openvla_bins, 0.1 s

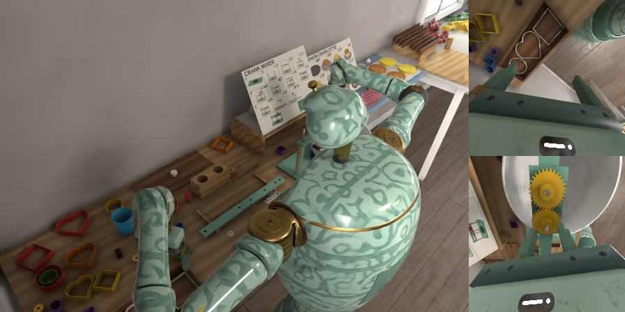R 405 -173 1551, -1 76 64, 84 35 -41, 42. L -182 270 957, 0 77 64, 95 19 -23, 110. Base. Camera 1943, 0 -76 -65

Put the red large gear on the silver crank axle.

122 128 114 128 129 128 97 128 128 128 128 128 128 255 128 128 128
